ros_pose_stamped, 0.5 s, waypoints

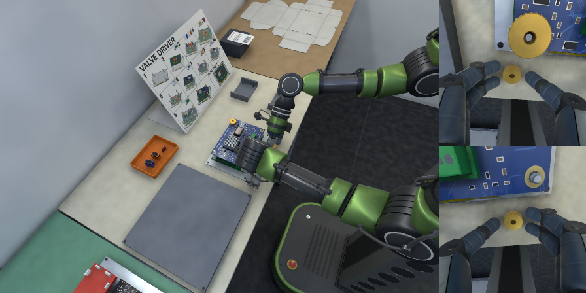R 399 -55 1, 0 0 -100, 0 -100 0, 32, tips 0 -25 146, 12 24 146, -12 24 147. L 399 90 1, 0 0 -100, -1 -100 0, 31, tips 0 24 146, 12 -24 147, -12 -24 146. Base. Camera 283 507 766, 30 -50 -81, -88 -46 -5
right_pose: {position: {x: 0.3988, y: -0.0550, z: 0.0007}, orientation: {x: 1.000, y: -0.001, z: -0.001, w: 0.001}}
right_gripper: {position: 0.0316}
right_thumb: {thumb_x: 0.0000, thumb_y: -0.0249, thumb_z: 0.1458}
right_index: {index_x: 0.0115, index_y: 0.0240, index_z: 0.1462}
right_middle: {middle_x: -0.0115, middle_y: 0.0237, middle_z: 0.1470}
left_pose: {position: {x: 0.3993, y: 0.0900, z: 0.0009}, orientation: {x: 1.000, y: -0.003, z: 0.001, w: 0.000}}
left_gripper: {position: 0.0311}
left_thumb: {thumb_x: 0.0000, thumb_y: 0.0245, thumb_z: 0.1455}
left_index: {index_x: 0.0115, index_y: -0.0237, index_z: 0.1465}
left_middle: {middle_x: -0.0115, middle_y: -0.0237, middle_z: 0.1465}
base: {forward: 0.0000, left: 0.0000, turn_left: 0.000}

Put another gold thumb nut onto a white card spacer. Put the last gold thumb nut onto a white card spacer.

right_pose: {position: {x: 0.3987, y: -0.0547, z: -0.0017}, orientation: {x: 1.000, y: 0.000, z: -0.001, w: 0.001}}
right_gripper: {position: 0.0219}
right_thumb: {thumb_x: 0.0000, thumb_y: -0.0164, thumb_z: 0.1458}
right_index: {index_x: 0.0115, index_y: 0.0170, index_z: 0.1472}
right_middle: {middle_x: -0.0115, middle_y: 0.0152, middle_z: 0.1470}
left_pose: {position: {x: 0.3988, y: 0.0897, z: -0.0016}, orientation: {x: 1.000, y: -0.003, z: 0.002, w: 0.000}}
left_gripper: {position: 0.0220}
left_thumb: {thumb_x: 0.0000, thumb_y: 0.0165, thumb_z: 0.1455}
left_index: {index_x: 0.0115, index_y: -0.0157, index_z: 0.1465}
left_middle: {middle_x: -0.0115, middle_y: -0.0157, middle_z: 0.1465}
base: {forward: -0.0001, left: 0.0002, turn_left: 0.000}
